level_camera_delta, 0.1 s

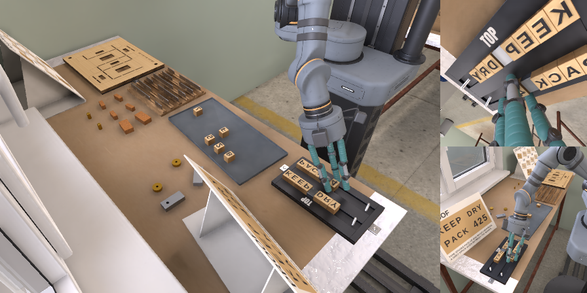R 281 637 529, 32 89 -34, -61 46 65, 36. Base. Camera 1474, -2 69 73, 100 3 0

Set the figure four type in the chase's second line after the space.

R499501500500500500510 B500500500
